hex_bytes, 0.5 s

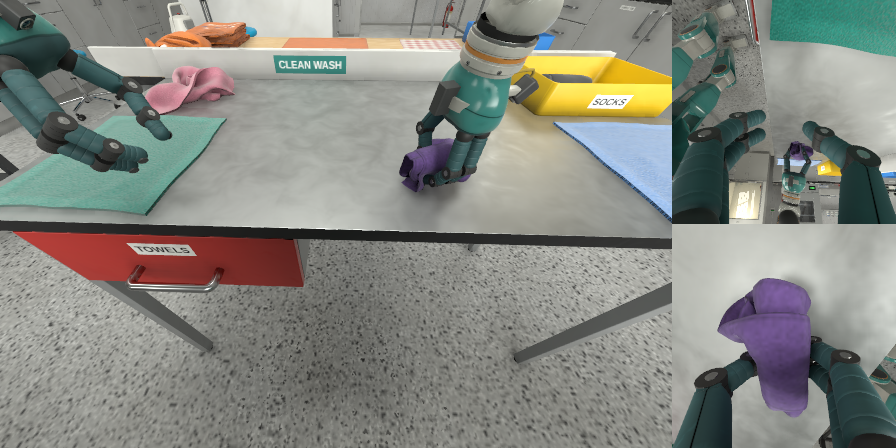R 149 214 306, -4 99 16, 31 17 -94, 15, tips 0 -22 145, 12 11 146, -12 11 146. L -222 135 249, 58 82 -2, 4 0 100, 41, tips 0 29 146, 12 -28 147, -12 -28 147. Base. Head -10 48. Camera 1037, 0 74 67, 100 0 0

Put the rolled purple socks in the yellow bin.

8007E37C781C809800FAA8007D780A80081B80E80081F80E800800800800800800AD3800800800800800800800800800800800800800800
